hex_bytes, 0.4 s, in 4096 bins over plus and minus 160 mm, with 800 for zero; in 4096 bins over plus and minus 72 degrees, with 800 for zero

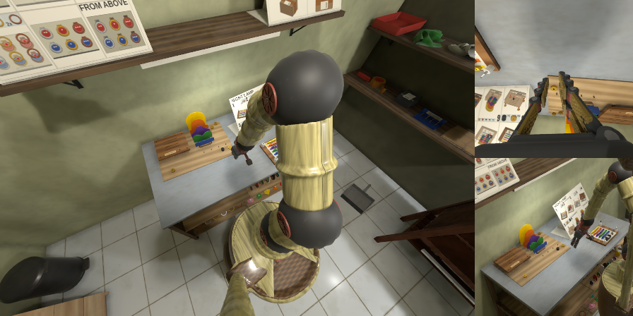R 3 766 511, -12 91 39, -87 10 -49, 22. Base. Camera 870, 0 85 53, 100 0 0

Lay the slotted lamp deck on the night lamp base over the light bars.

669AF986180A6E6AC4D51800800800
